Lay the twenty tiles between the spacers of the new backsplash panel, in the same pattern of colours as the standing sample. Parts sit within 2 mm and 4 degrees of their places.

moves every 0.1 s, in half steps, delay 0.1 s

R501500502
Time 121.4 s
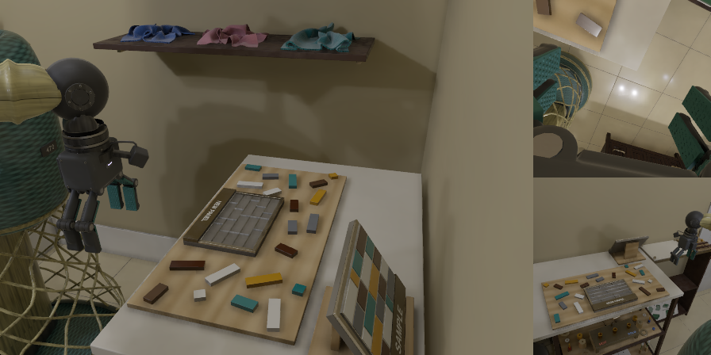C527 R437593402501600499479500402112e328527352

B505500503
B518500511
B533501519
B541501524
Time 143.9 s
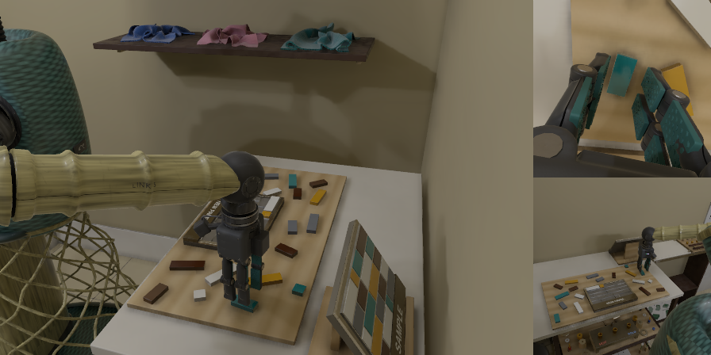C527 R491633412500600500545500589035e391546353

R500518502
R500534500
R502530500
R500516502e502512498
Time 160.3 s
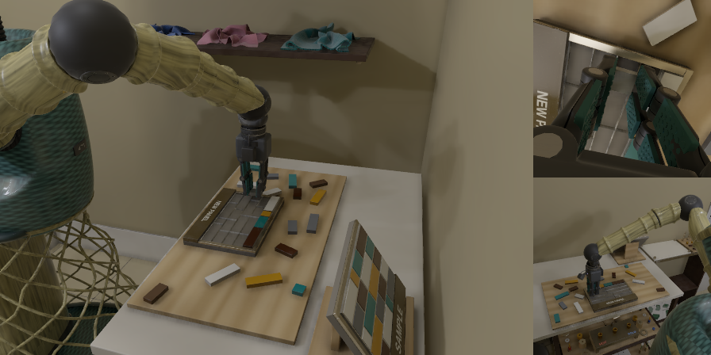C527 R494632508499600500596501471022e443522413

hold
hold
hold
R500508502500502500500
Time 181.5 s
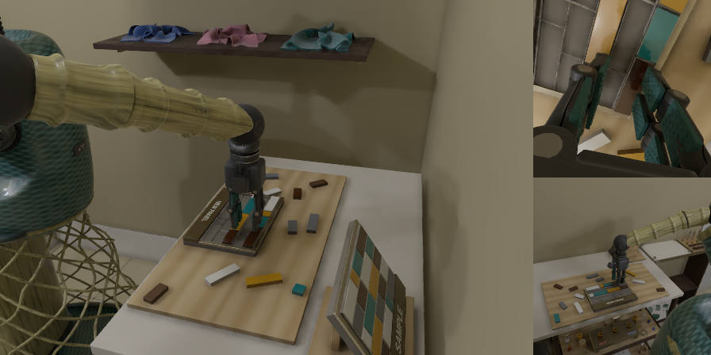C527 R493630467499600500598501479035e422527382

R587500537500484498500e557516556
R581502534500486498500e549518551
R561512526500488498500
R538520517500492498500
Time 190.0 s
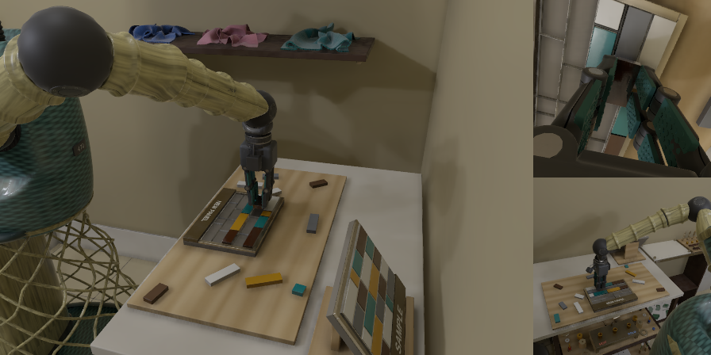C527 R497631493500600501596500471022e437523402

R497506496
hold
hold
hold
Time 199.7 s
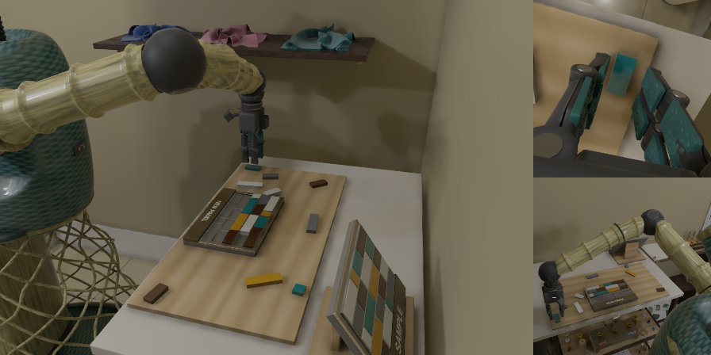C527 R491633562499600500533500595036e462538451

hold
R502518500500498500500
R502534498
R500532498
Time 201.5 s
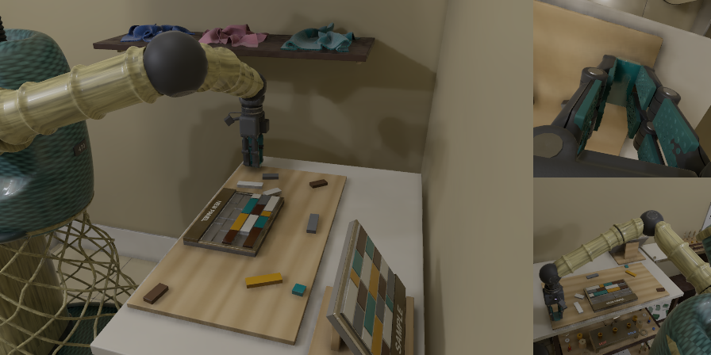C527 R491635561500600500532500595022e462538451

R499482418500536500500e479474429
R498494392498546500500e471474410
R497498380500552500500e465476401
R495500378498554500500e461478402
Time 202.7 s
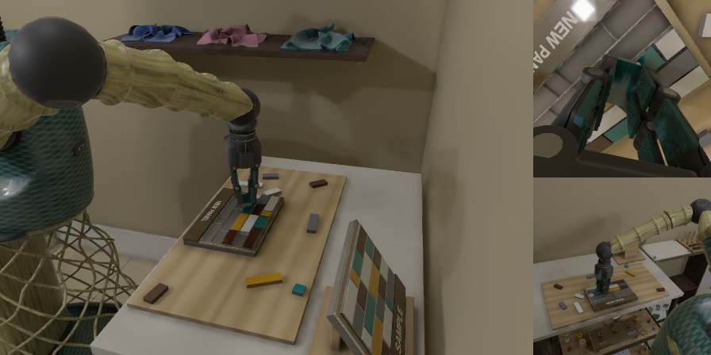C527 R488630492501600501598499519022e433526395

R497498386498550502500e434498428
R497500396498546500500e440500439
R498510423498534500500e459506458
R498518451498522500500e476508474
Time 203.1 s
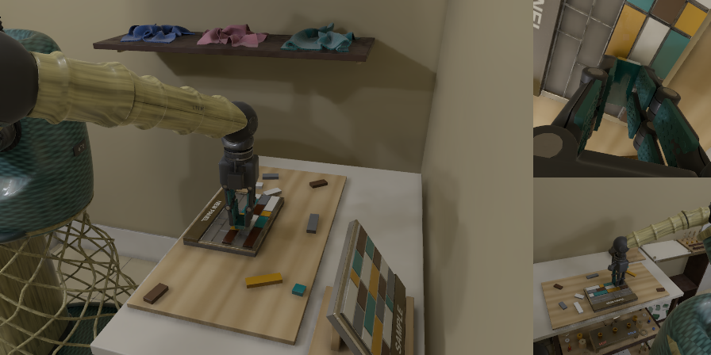C527 R487630467500600501598500481022e419526379

R500514480498510500500
R501504496
hold
hold
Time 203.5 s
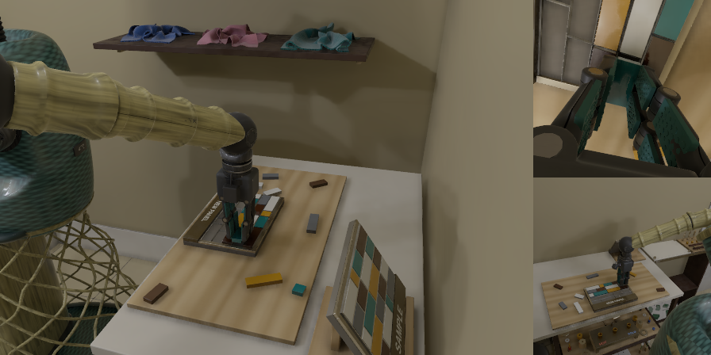C527 R487633461500600500596501471022e416528376

hold
R500506500
R500510502
R500510502
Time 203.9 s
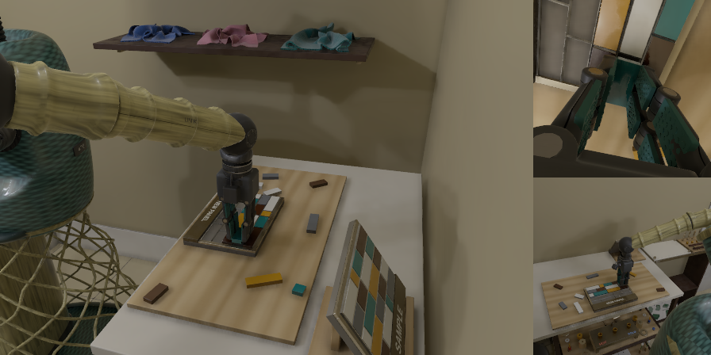C527 R487634460500600500596500471022e416528376

R500506502
hold
R498502500500502500513
hold
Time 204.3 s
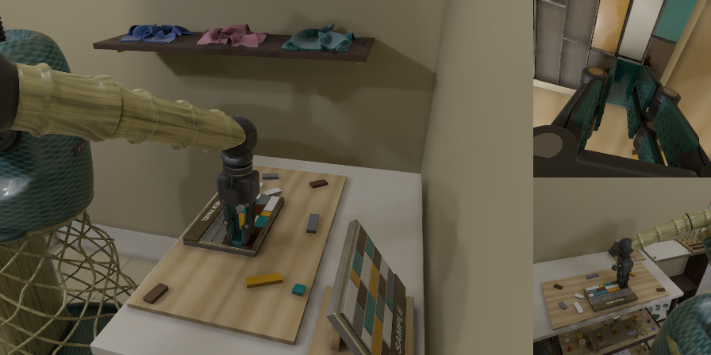C527 R487635461500600500596500471022e417528376

R500500500
hold
hold
hold
R500484502
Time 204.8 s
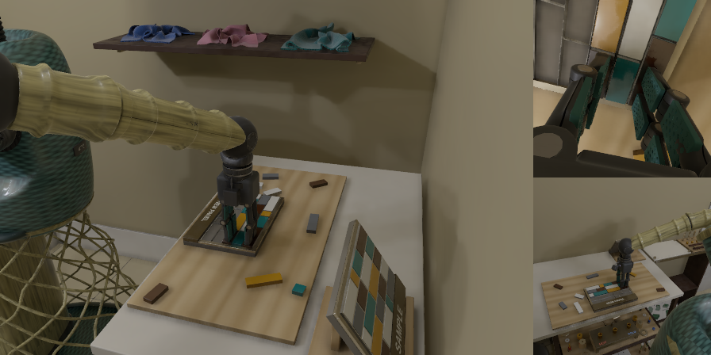C527 R487635461500600500595500470035e417528376

R500470500
R505472487500512500500
R512486471500528500500e485498487
R522496448500550500500e482504483
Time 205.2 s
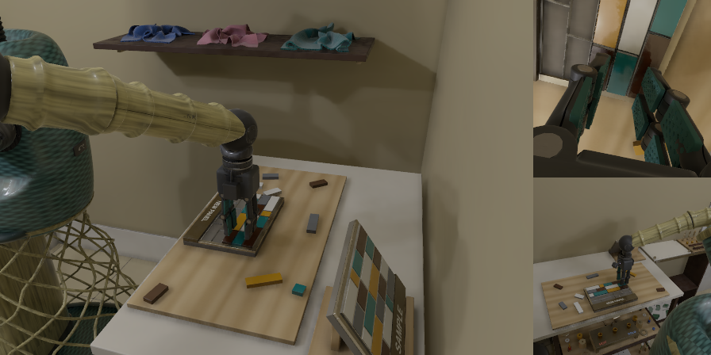C527 R487630459500600500594500467035e415526376

R532500428498568500500e475502479
R535500421498574500500e476502481
R535500421498576500500e478498484
R532500426498574500500e481498486
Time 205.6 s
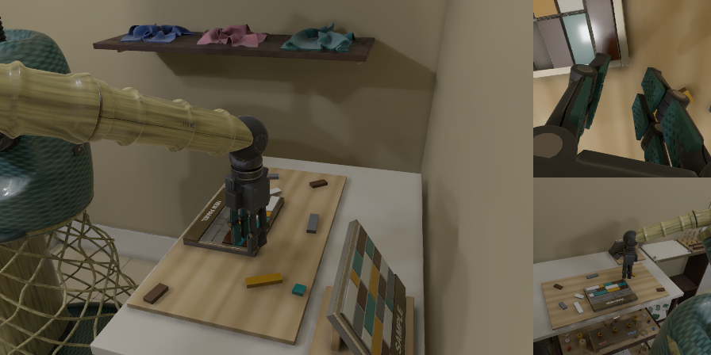C527 R493630445499600500569501428035e410527372

R529502433498566498500
R524512448498550498500
R515518466500532500500
R505514487500514500500
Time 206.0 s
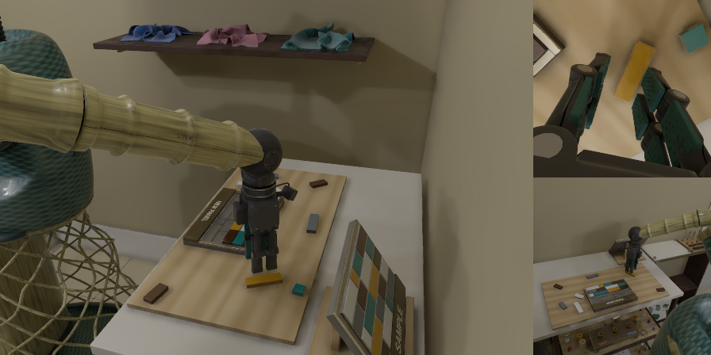C527 R499631430500600500527500404035e407527370

R501504496
hold
hold
hold
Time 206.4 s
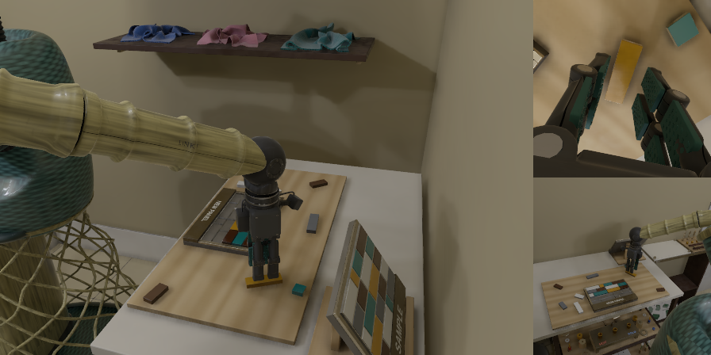C527 R500633428500600500521500402035e407527369

hold
R500518502500502500500
R500534502e512516500
R500530502e510516498
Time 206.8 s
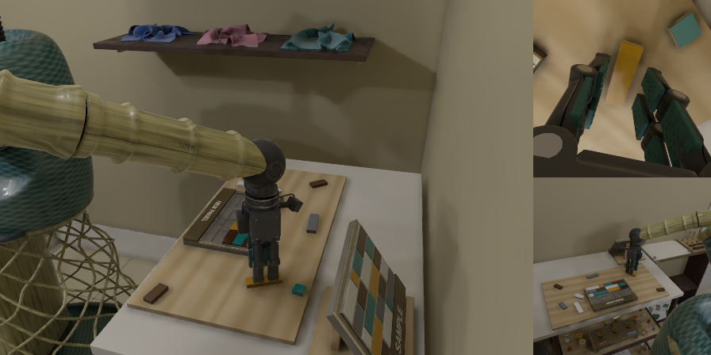C527 R500636428500600500520500402035e408527370

R500518502
hold
hold
R500500500500500500482
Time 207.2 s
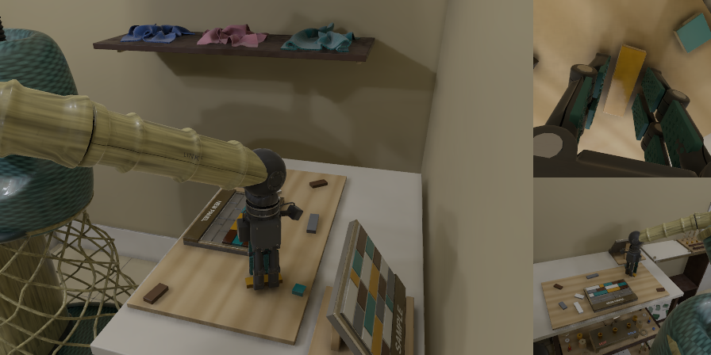C527 R500639429500600500520500402036e409530370

hold
hold
hold
hold
hold
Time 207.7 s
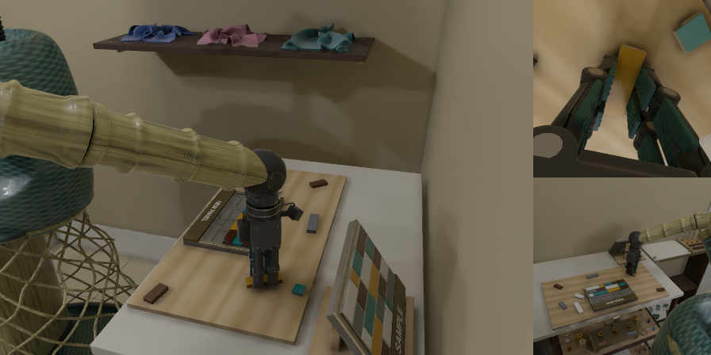C527 R500639428500600500520500402022e409530370

hold
R500476502
R499454506500498500500
R495452524500492500500
R491466547498482500500e504486511
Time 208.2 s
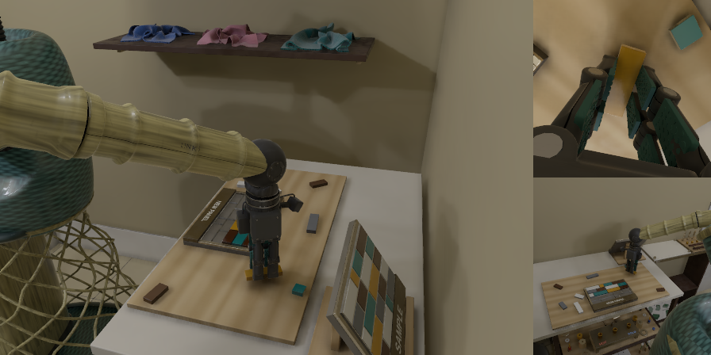C527 R500633429500600501522501402022e408528370

R486484581498468500500e523490524
R478496611500456500500e538488537
R475498624502450500500e547486548
R475498626502450500500e549490551
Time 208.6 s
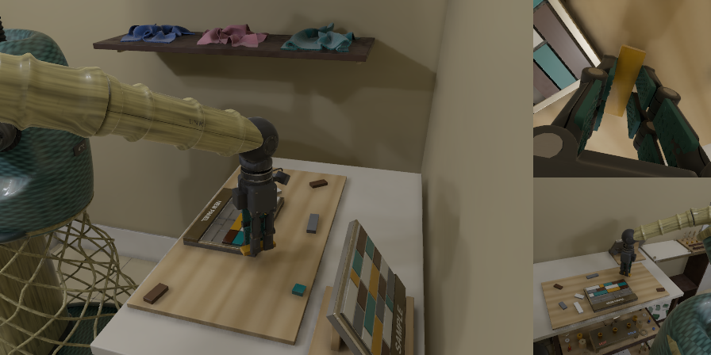C527 R497630448500600499547500411022e413524375

R475500626502450500500e553492556
R476500621502452500500e553494558
R475500626502450502500e556496564
R477498623502450500500e555498568
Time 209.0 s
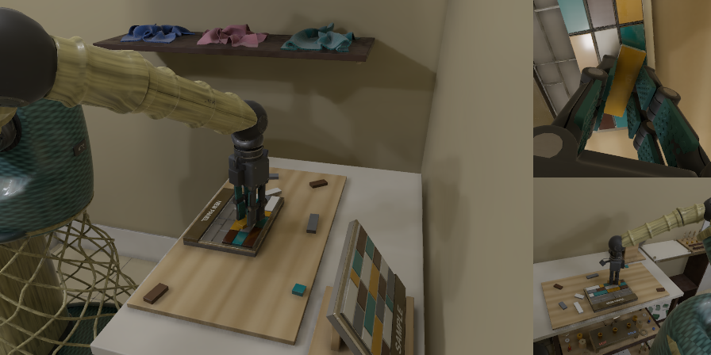C527 R492630476500600500576500435022e424522387

R478498619502454500500e551500569
R479502606500458500500e549504567
R484510579500468500500
R490516551502480500500
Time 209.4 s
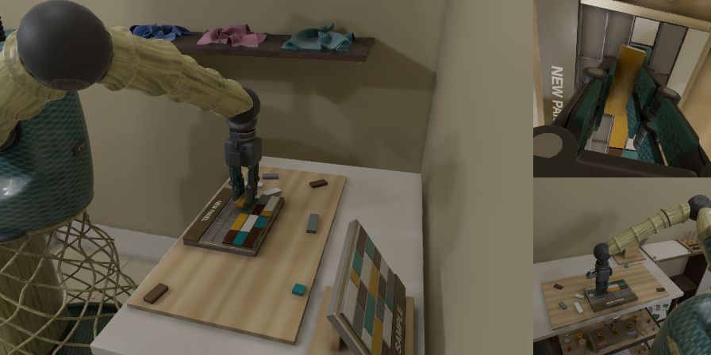C527 R488631500500600499593500464022e436521403

R495514524502490502500
hold
hold
hold
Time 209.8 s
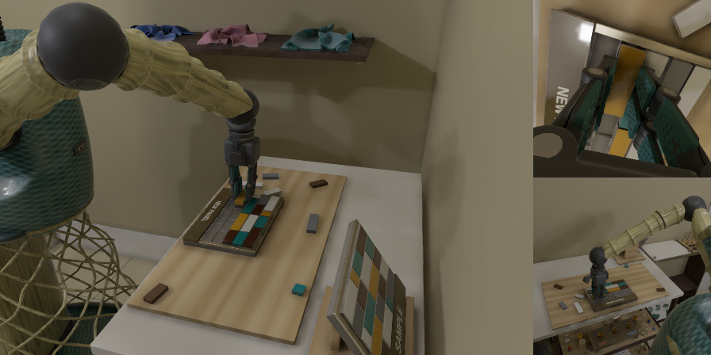C527 R487633505499600500596501471022e440523408

hold
R500504500
R500510500
R500510500
R500506500
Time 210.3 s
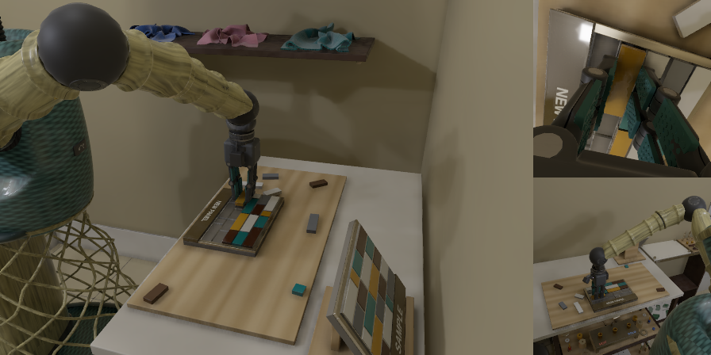C527 R487634505499600500596501471022e441523408

hold
R500502500500500498513
hold
hold
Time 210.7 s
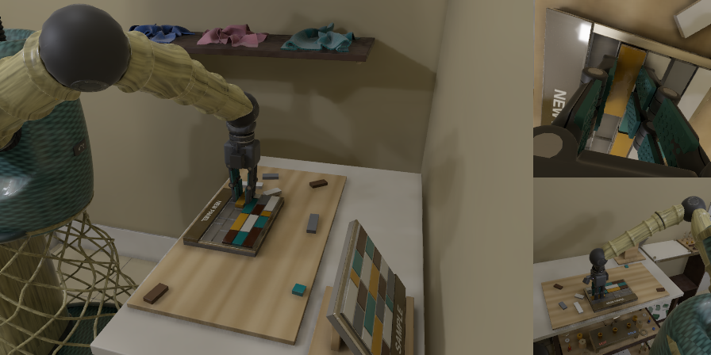C527 R487635505500600500596500470026e441523408

hold
hold
hold
R500484502
R501470504500502500500e492492493
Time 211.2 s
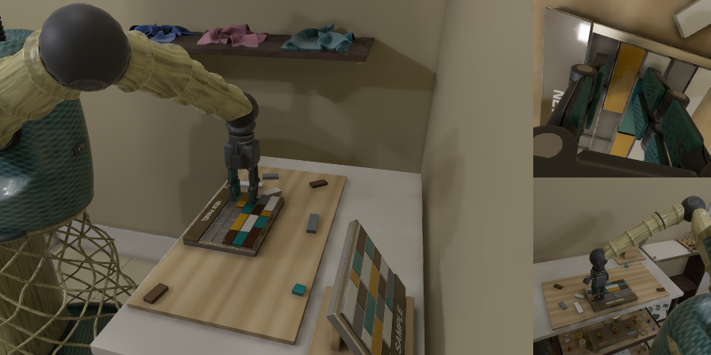C527 R487635505500600500596500471035e441523408

R505472515500514500500
R512486530500528502500
R522494555500546500500
R530498574500562500500e529484580
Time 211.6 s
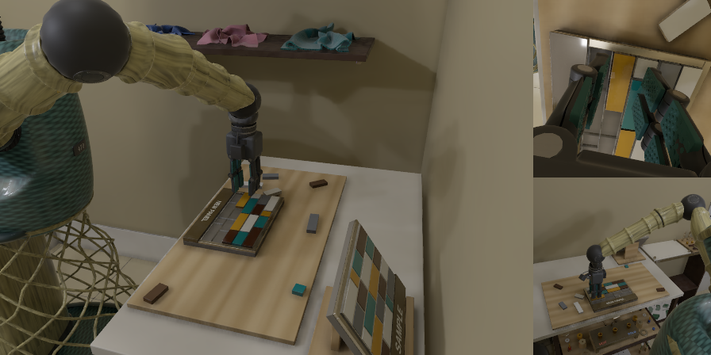C527 R489630509500600500590500456035e441521411

R534500583500570500500e531486590
R534502583500574500500e528486594
R533500581500572500500e522484596
R531498581500570500500e520488594
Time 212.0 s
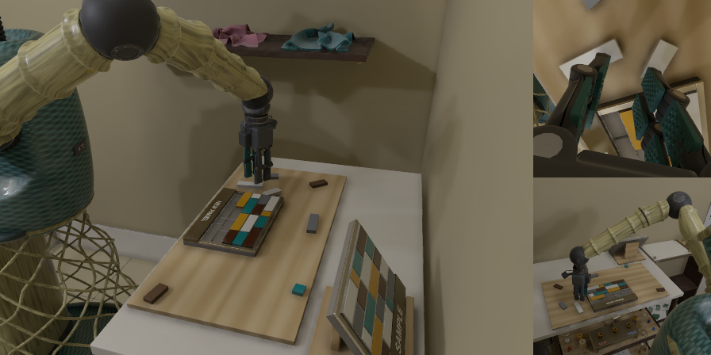C527 R496630527499600500555500417035e447517430

R531500579500570498500e515490591
R529502572500564498500e512494585
R523512552500546498500e510500565
R513518534500530500500
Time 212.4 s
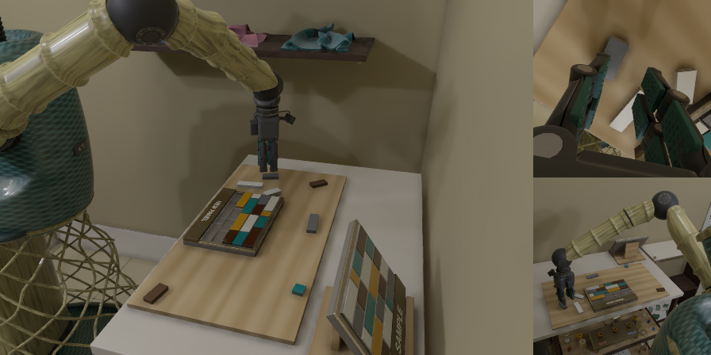C527 R503631543500600500509500400035e451515450

R505514515502514500500
R503506504502504498500
R500500498
R498498500500500500500
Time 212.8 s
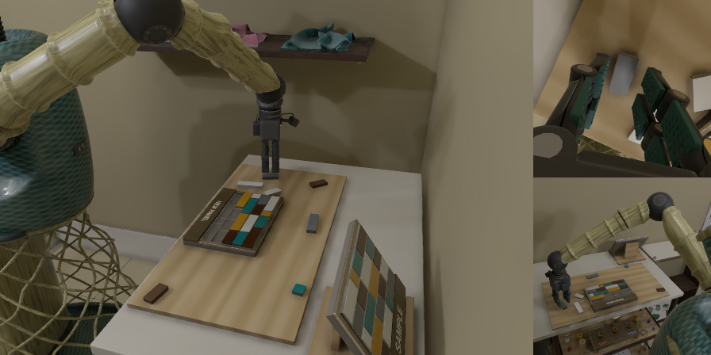C527 R504633546500600500499500400035e453516456

hold
R500504500
R500518498
R500532498
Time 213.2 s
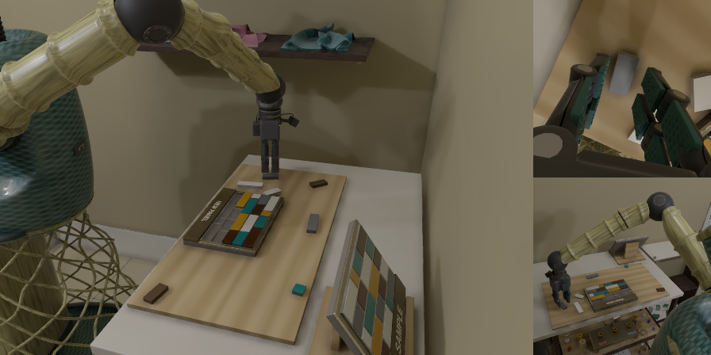C527 R504634546500600500499500400035e453516456

R500530500500502500500
R500518502
hold
hold
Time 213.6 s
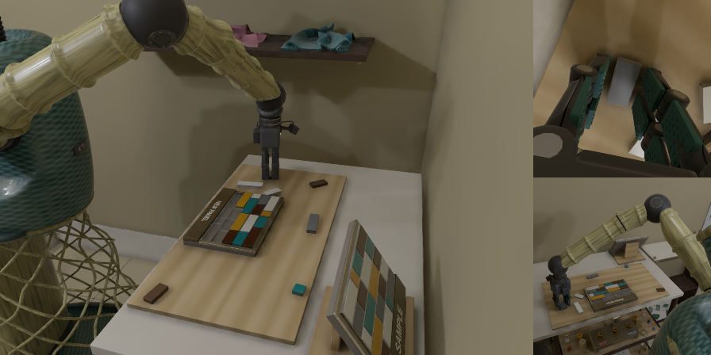C527 R504639546500600500498500400035e454518457

R500500498500500500482
Re503506495
R500500500
hold
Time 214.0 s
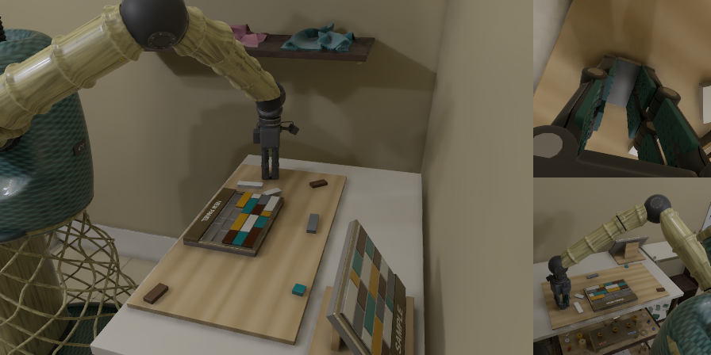C527 R504639546500600500498500400022e454519457

hold
hold
R500476500
R497454496500498500500
R492452481500486500500
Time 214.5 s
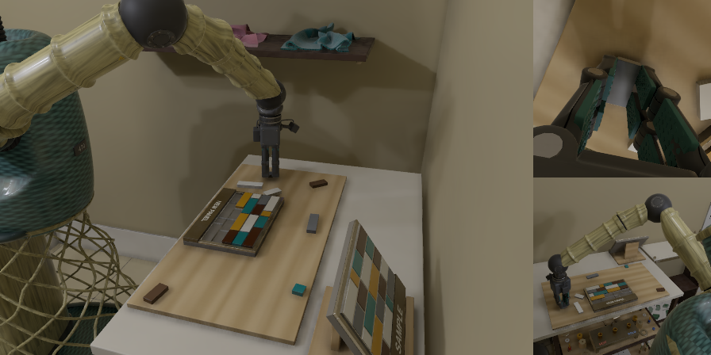C527 R505636546500600500499500400022e454518457

R484468461500472500500e487490448
R472484426500454500500e486498411
R463494399500436500500e480504386
R456498389500428502500e472508377
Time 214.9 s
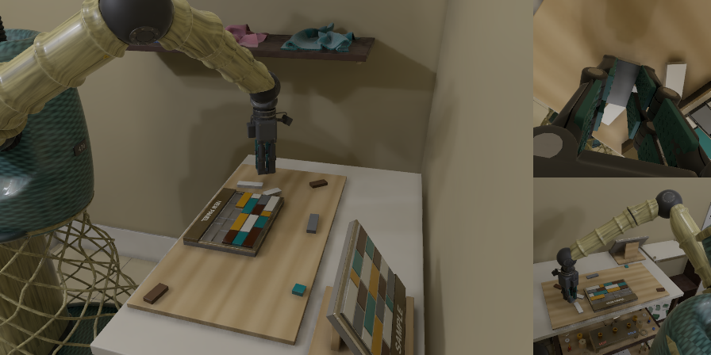C527 R500630534501600500525500403022e450514445

R456500387500428502500e467514378
R456500389498428500500e460516378
R456500389498426500500e457522380
R458500394500430502500e453520389
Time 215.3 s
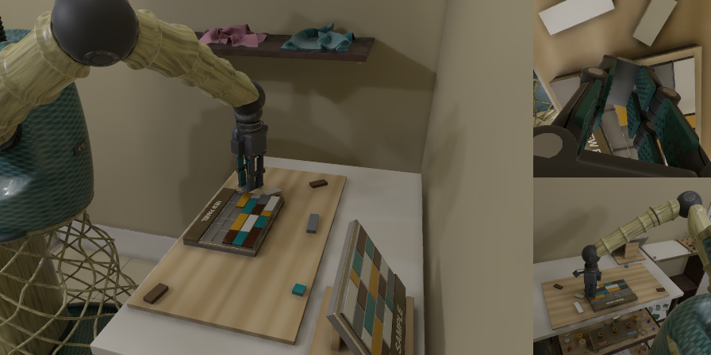C527 R490630510501600500572500431022e442517418

R461502402500436502500e451520400
R472510426498452500500e463520428
R482518455498470500500
R492514479498484500500
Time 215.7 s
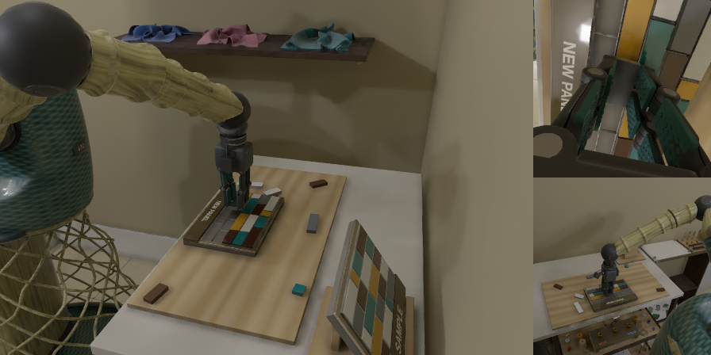C527 R482632491500600501594500467022e432521396

hold
R500500500
hold
hold
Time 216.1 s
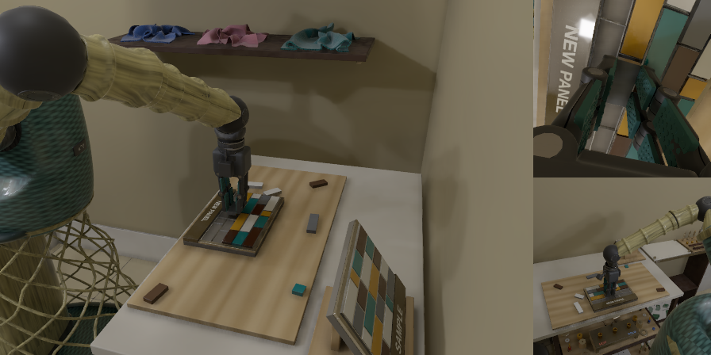C527 R482633489500600500596500471022e431522394

hold
R500504500
R500510500500502500500
R502510500
R502506502
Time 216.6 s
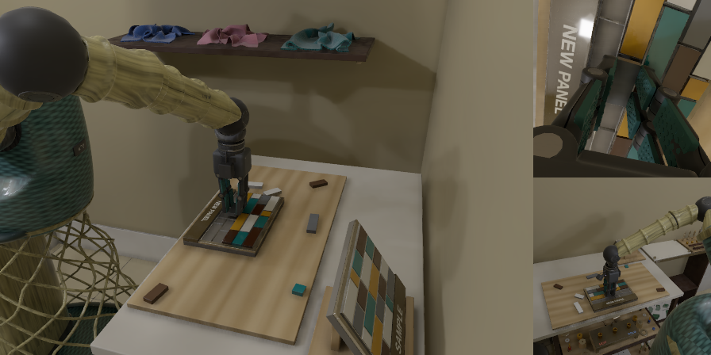C527 R482634489500600500595500470022e431523394

R500502502
R498502500500500500513
hold
hold
